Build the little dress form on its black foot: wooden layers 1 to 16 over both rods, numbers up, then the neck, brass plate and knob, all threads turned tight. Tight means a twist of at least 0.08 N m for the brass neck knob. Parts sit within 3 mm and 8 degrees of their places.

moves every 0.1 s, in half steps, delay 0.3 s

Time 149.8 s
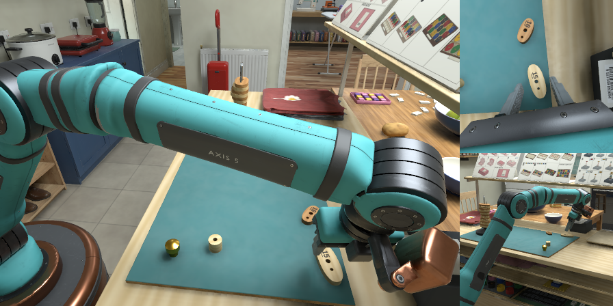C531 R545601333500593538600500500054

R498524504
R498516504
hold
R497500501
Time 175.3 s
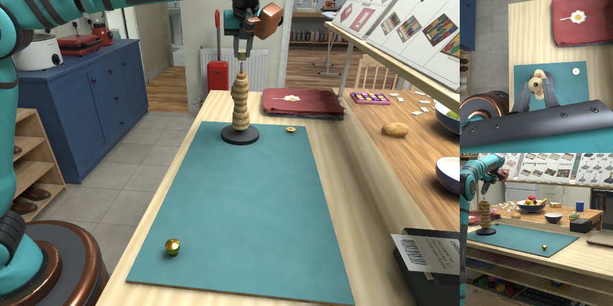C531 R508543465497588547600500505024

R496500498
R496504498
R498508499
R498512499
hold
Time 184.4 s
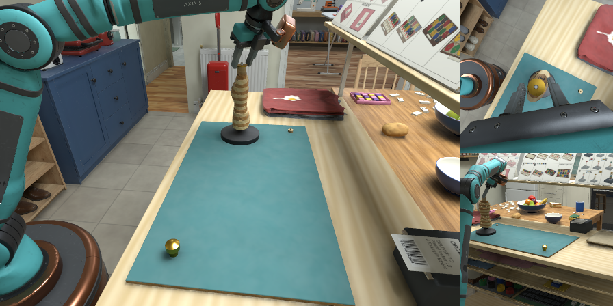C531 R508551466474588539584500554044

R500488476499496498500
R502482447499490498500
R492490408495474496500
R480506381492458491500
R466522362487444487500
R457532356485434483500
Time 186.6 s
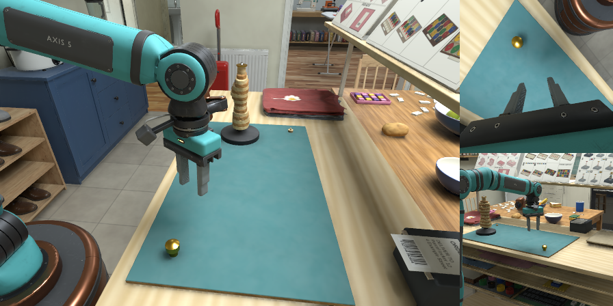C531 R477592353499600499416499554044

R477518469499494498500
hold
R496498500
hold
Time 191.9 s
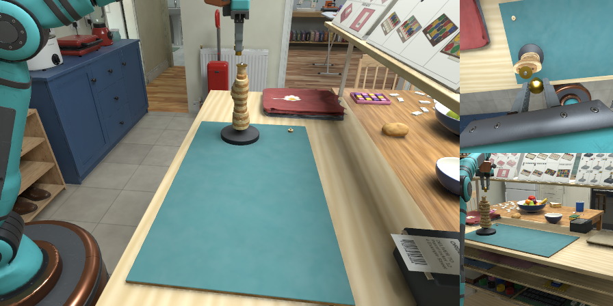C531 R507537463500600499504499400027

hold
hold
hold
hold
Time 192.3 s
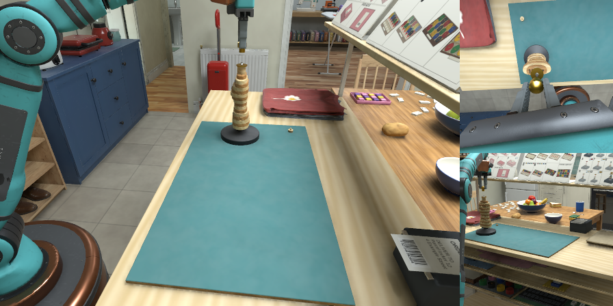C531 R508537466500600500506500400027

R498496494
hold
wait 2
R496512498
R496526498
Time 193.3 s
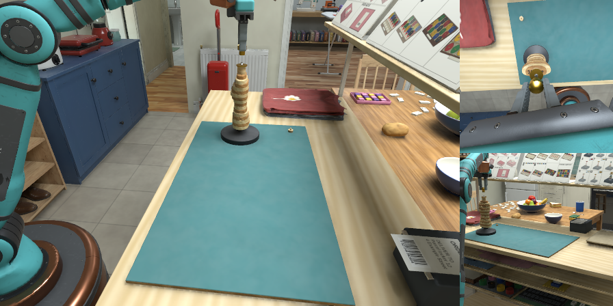C531 R508541465500600500506500400027

R498508498
R498502498
hold
hold
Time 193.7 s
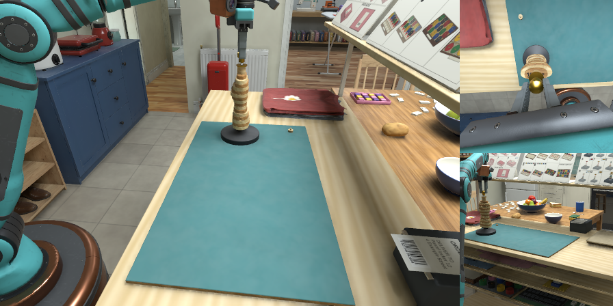C531 R508545465500600500506500400027

R498500498502546500500
R498500498502590500500
R498500496500618500500
R499500496500622500500
R498500496500624500500
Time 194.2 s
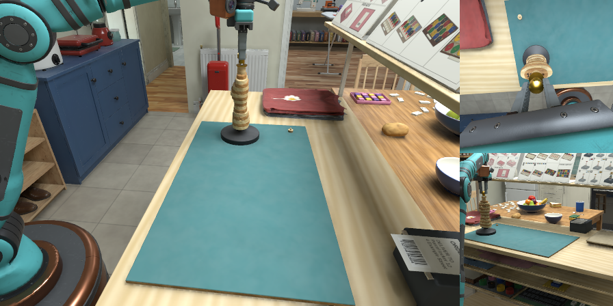C531 R508545465500600500479500402027

R498500497500626500500
R497500497500624500500
R498500496500624500500
R497500497500624500500
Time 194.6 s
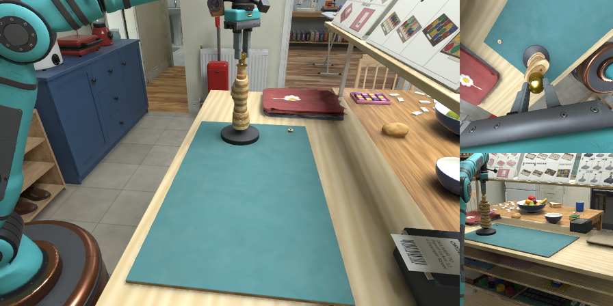C531 R508545465500600500421500439027

R497500495500624500500
R498500496500624500500
R497500497500624500500
R496500497500624500500
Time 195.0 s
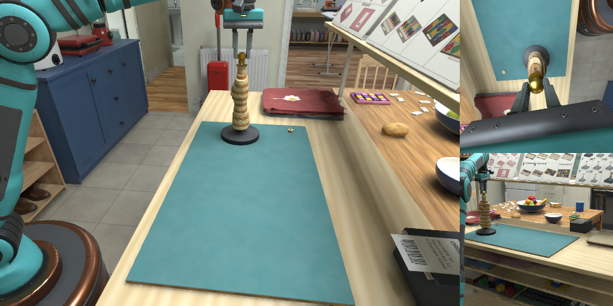C531 R508545465500600500401500517027

R498500497500624500500
R497500497500624500500
R497498496500624500500
R497498497500624500500
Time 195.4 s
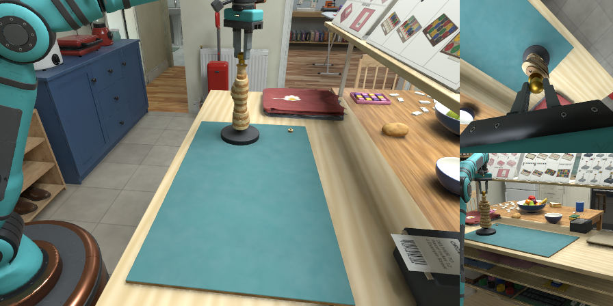C531 R508545465500600500445500583027

R496498498500624500500
R496498497500624500500
R497498497500624500500
R496498498500622500500
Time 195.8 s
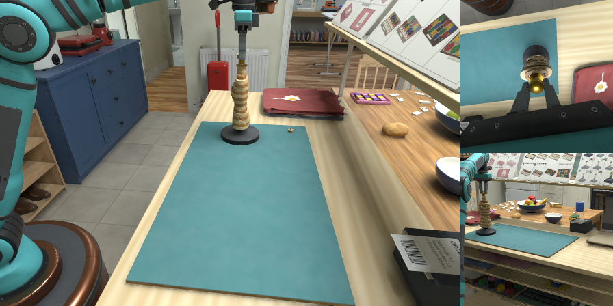C531 R508545465500600500533500594027

R497498497500622500500
R497498498500622500500
R496498498500624500500
R497498497500622500500
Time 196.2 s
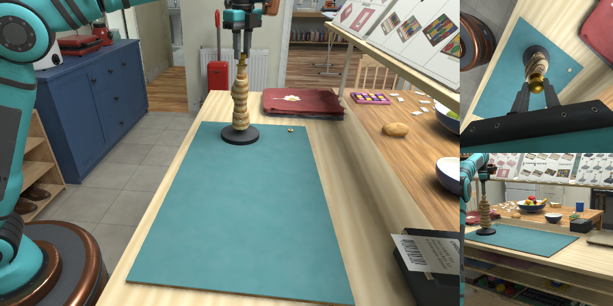C531 R508545465500600500587500549027

R498498498500622500500
R498498498500620500500
R497496499500590500500
R498492497500546500500
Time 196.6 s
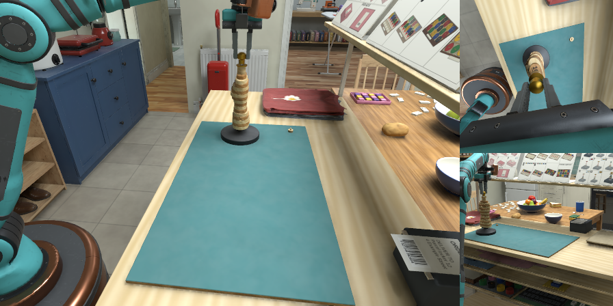C531 R508545465500600500595500470027

R497490497
hold
hold
R497494497
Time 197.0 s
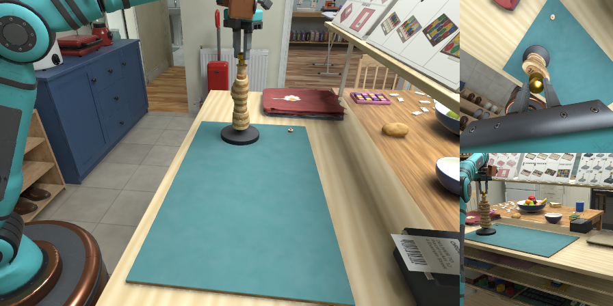C531 R508545465500600500569500428027

R497496497500500500510
hold
R499498499
hold
R499500499500494500500
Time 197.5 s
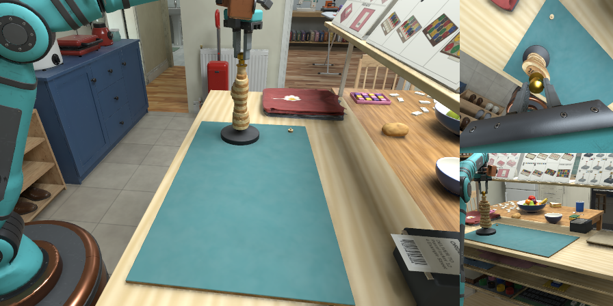C531 R508545465500600500569500428037

R497498497500456500500
R497498497500414500500
R499496498500386500500
R499496498502380499500
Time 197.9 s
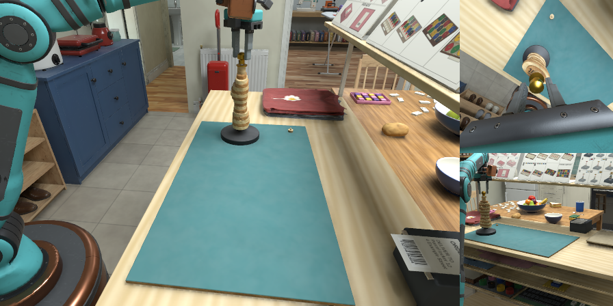C531 R508545465500600500571500430037

R499498498502378499500
R498498496500378500500
R498498498500378500500
R497496497501380498500
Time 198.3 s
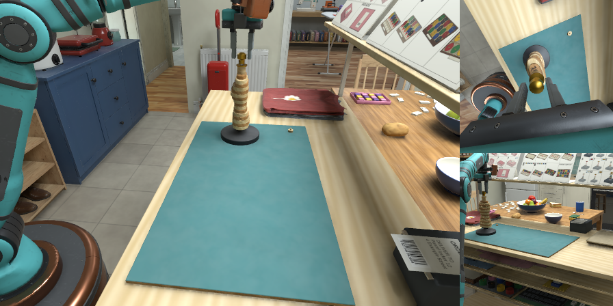C531 R508545465500600500600500506037

R496496498501380498500
R497496498501380498500
R499498498500378500500
R498498496500378500500
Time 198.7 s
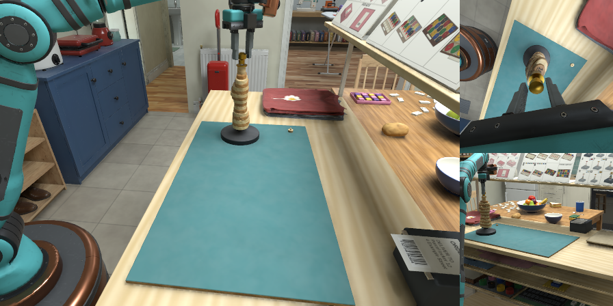C531 R508545465500600500572500569037

R497496497500380500500
R498496498502380500500
R498496498502380500500
R499498497500378500500
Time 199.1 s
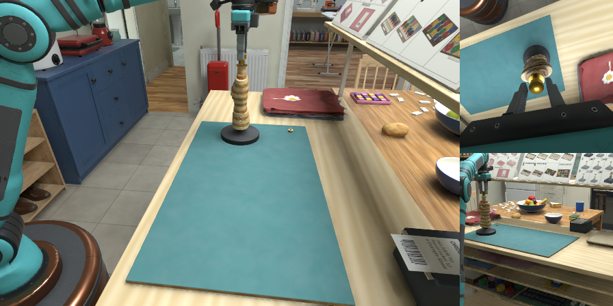C531 R508545465500600499499501600037

R498496496500378500500
R497496497500378500500
R499496498501380502500
R499498498500380500500
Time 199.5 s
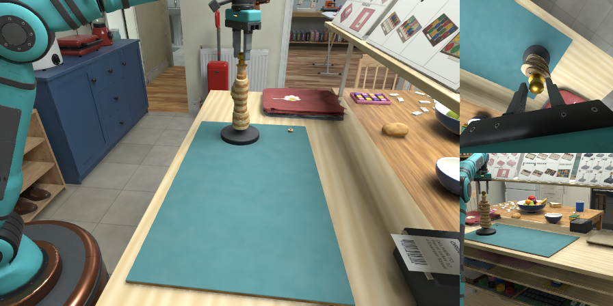C531 R508545465501600500427501569037

R500498498498380500500
R498496498498380500500
R496496497500378502500
R497498497500378500500
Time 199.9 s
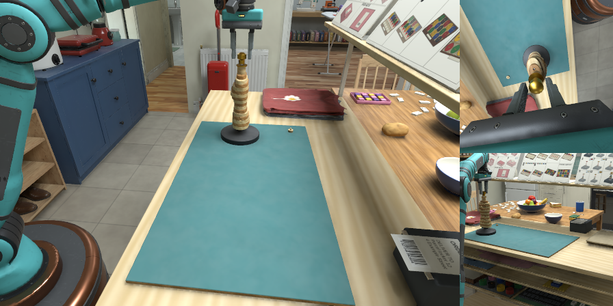C531 R508545465501600500400501495037

R498498496500380500500
R499496499500380500500
R499496498498380501500
R497498499500406500500
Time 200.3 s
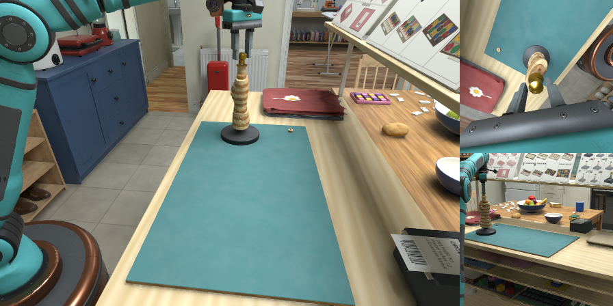C531 R508545465500600500435501424037

R498498498500442498479
R498496498500474498500
R498496498
hold
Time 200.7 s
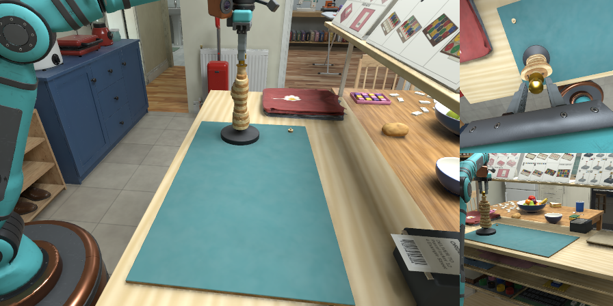C531 R508545465500600501499501400037

hold
R498496498500532500500
R498496498500576500500
R498496496500610500500
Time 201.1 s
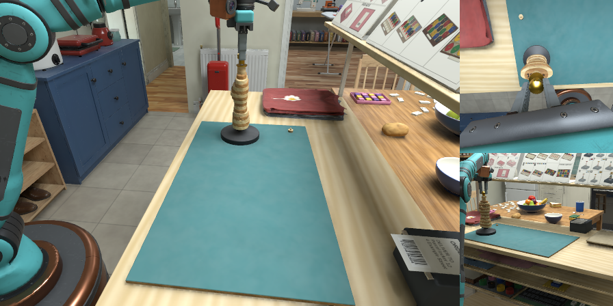C531 R508545465500600500506500400027

R497496496500622500500
R497496497500622500500
R498496497500622500500
R497496497500622500500
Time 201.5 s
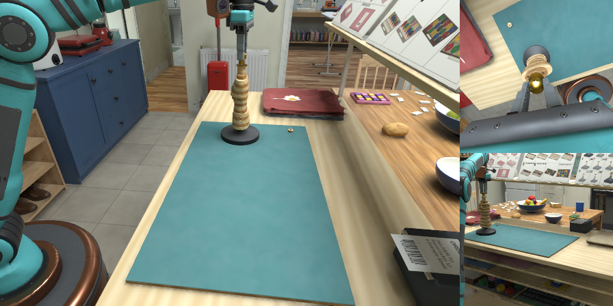C531 R508545465500600500456500410027

R498496496502624501500
R497496497502624501500
R496496497500622500500
R498496496500622500500
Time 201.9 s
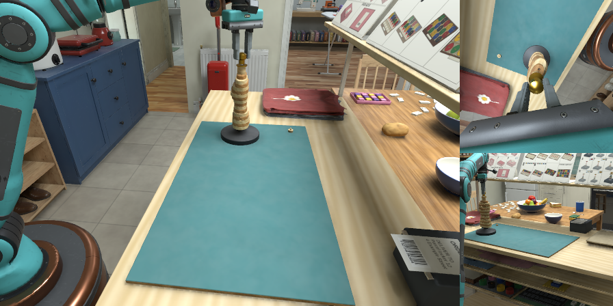C531 R508545465500600500404500471027

R497496497500622500500
R497496497500622500500
R498496497500622500500
R497496497500622500500
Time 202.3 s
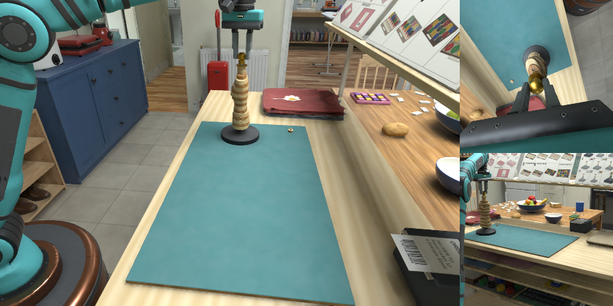C531 R508545465500600500419500558027

R498496496500624500500
R497496497500624500500
R496496498500622500500
R498496498500622500500
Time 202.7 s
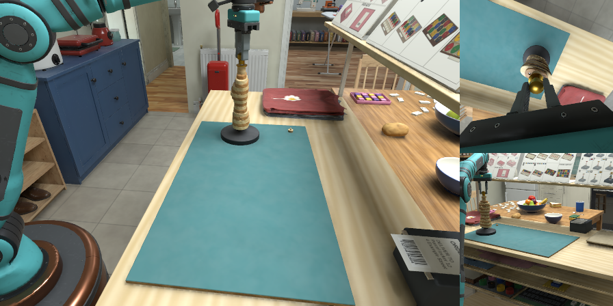C531 R508545465500600500477500597027

R497496497500622500500
R496496497500622500500
R497496497500622500500
R497496498500624500500
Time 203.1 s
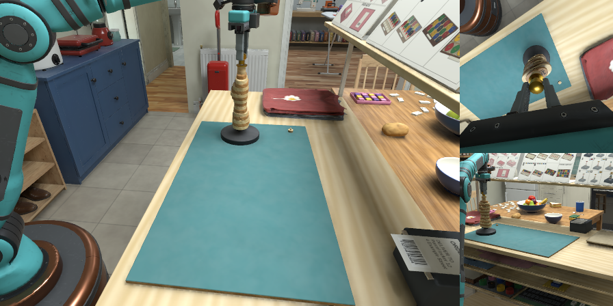C531 R508546465500600500555500583027

R497496496500624500500
R497496497500622500500
R498496498500622500500
R498496498500622500500
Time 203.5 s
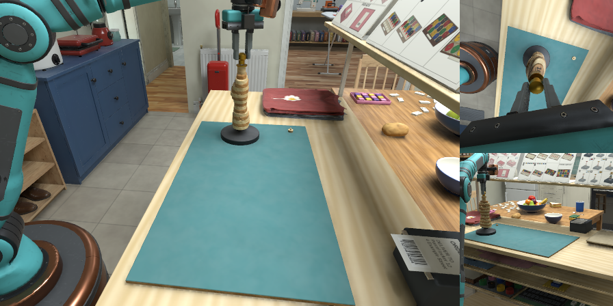C531 R508546465500600500600500506027

R497496497500602500500
R498496497500560500500
hold
hold
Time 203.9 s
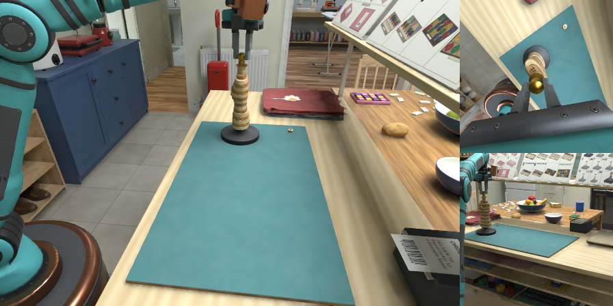C531 R508546465500600500580500440027

hold
R497496497500500500510
hold
hold
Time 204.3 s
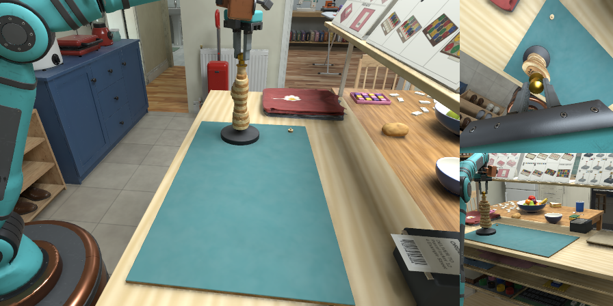C531 R508546465500600500569500427027

hold
R499498499500480500500
R499498499500438500500
R499498499500400500500
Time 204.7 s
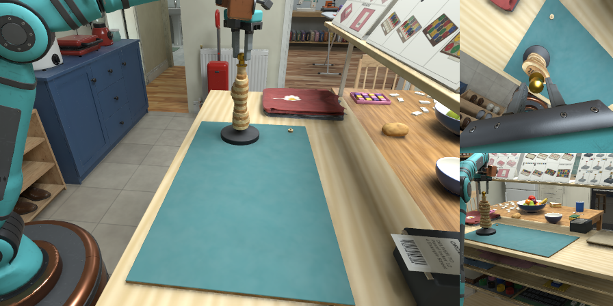C531 R508545465500600500569500427037

R498496497500382500500
R496496497499378498500
R497496497499378498500
R498498498500378498500
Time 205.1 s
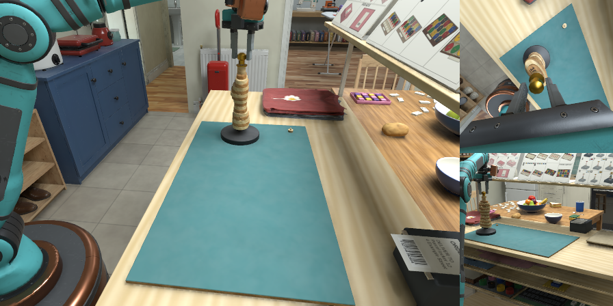C531 R508546465499600500596501474037

R498498498500380500500
R499498497500380500500
R498496499502380501500
R497496497503378500500
